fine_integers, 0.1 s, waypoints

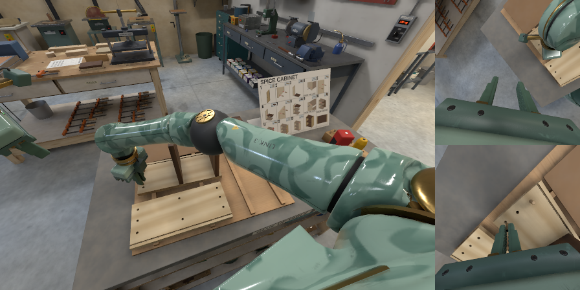R 540 31 939, 0 -1 -100, 72 -70 0, 6. L 546 183 1186, 38 0 -92, -85 -41 -35, 40. Base. Head -30 45. Camera 113 -41 1452, 61 -35 -71, -50 -87 0
54033,3091,93853,28891,12239,-72,600,54588,18342,118615,-24234,15784,-4845,3961,0,0,0,-5247,7857

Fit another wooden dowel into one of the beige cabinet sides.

53801,3306,92839,28850,12149,-29,1,54549,18275,118630,-24195,15784,-4759,3961,-4,-41,-2,-5219,7853
